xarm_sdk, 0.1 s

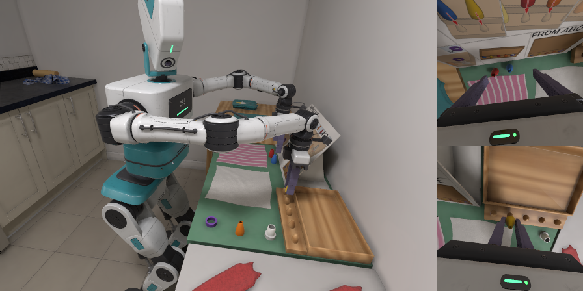R 573 -38 89, 0 0 -100, 14 -99 0, 28. L 514 285 104, 0 0 -100, 14 -99 0, 128. Base. Camera 475 -746 577, -21 87 -45, 96 26 5
right.set_servo_cartesian([573.4, -38.5, 88.7, 179.9, 0.0, 7.8])
right.set_gripper_position(183)
left.set_servo_cartesian([513.9, 285.3, 104.1, 179.8, 0.2, 8.2])
left.set_gripper_position(850)
base.move(0.0, 0.0, 0.0)

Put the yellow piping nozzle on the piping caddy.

right.set_servo_cartesian([573.6, -36.9, 63.8, 179.8, 0.1, 7.8])
right.set_gripper_position(0)
left.set_servo_cartesian([514.0, 285.4, 103.9, 179.8, 0.2, 8.2])
base.move(-0.1, 0.1, 0.0)
